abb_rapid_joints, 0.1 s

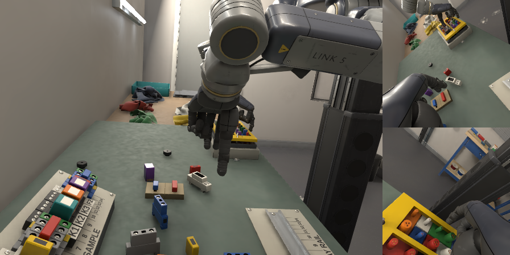R joints 33 71 -109 109 103 -87 -104, 217 -102 924, -3 0 -100, -100 -1 3, 50, tips 16 2 124, 15 88 126, 6 45 63, -10 43 56, -22 42 51. L joints 83 73 -83 84 109 -94 -88, 382 370 1003, 0 0 -100, 0 100 0, 96, tips 15 13 123, 24 -105 125, 6 -106 125, -10 -40 66, -21 -39 60. Torso joints 648. Base. Camera 470 817 1179, -8 -96 -28, -99 6 8
T_ROB_R: MoveAbsJ [33.1,71.2,-109.5,109.3,103.3,-86.8,-103.8], vmax, fine, tool0;
T_ROB_R: g_MoveTo 49.9;
T_ROB_R: Set_thumb [16.3,1.6,123.6];
T_ROB_R: Set_index [15.0,88.4,125.5];
T_ROB_R: Set_middle [6.2,44.6,62.5];
T_ROB_R: Set_ring [-10.1,42.7,55.9];
T_ROB_R: Set_little [-21.7,41.7,51.2];
T_ROB_L: MoveAbsJ [82.8,73.1,-82.9,83.7,109.4,-94.4,-87.8], vmax, fine, tool0;
T_ROB_L: g_MoveTo 96.0;
T_ROB_L: Set_thumb [15.0,12.6,122.8];
T_ROB_L: Set_index [23.7,-105.0,124.6];
T_ROB_L: Set_middle [6.0,-106.1,125.2];
T_ROB_L: Set_ring [-9.7,-39.9,66.1];
T_ROB_L: Set_little [-20.9,-38.7,59.7];
Set_torso [648.3];
Set_base [0.0,0.0,0.0];

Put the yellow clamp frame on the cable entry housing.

T_ROB_R: MoveAbsJ [33.1,72.8,-108.5,110.3,105.1,-87.2,-103.3], vmax, fine, tool0;
T_ROB_R: g_MoveTo 50.3;
T_ROB_R: Set_thumb [16.6,1.4,123.2];
T_ROB_R: Set_index [15.0,88.6,125.5];
T_ROB_R: Set_middle [6.2,44.6,62.4];
T_ROB_R: Set_ring [-10.5,42.2,56.3];
T_ROB_R: Set_little [-21.0,40.8,51.9];
T_ROB_L: MoveAbsJ [81.7,72.9,-82.8,83.5,109.1,-93.0,-85.9], vmax, fine, tool0;
T_ROB_L: g_MoveTo 85.5;
T_ROB_L: Set_thumb [15.0,-2.4,124.8];
T_ROB_L: Set_index [23.7,-94.0,125.6];
T_ROB_L: Set_middle [6.0,-95.1,125.2];
T_ROB_L: Set_ring [-9.7,-40.0,65.8];
T_ROB_L: Set_little [-20.6,-38.6,59.8];
Set_base [0.1,-0.1,0.0];
